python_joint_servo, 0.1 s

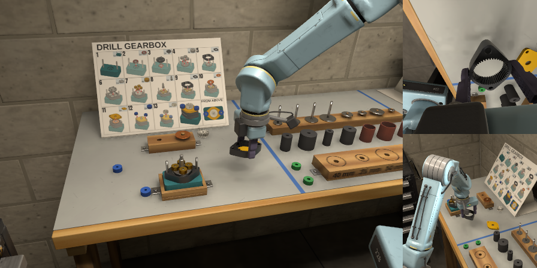R joints 34 27 17 110 -25 52 -50, 493 -169 83, 0 0 -100, 44 -90 0, 59. Torso joints 472. Base. Camera 506 486 506, 15 -85 -50, -98 -18 1
arm.servo_j([0.599, 0.469, 0.301, 1.919, -0.437, 0.915, -0.881])
arm.gripper.move(0.059)
torso.move(0.472)
base.move(0.000, 0.000, 0.000)

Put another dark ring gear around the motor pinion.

arm.servo_j([0.493, 0.504, 0.300, 1.756, -0.473, 1.068, -0.835])
arm.gripper.move(0.049)
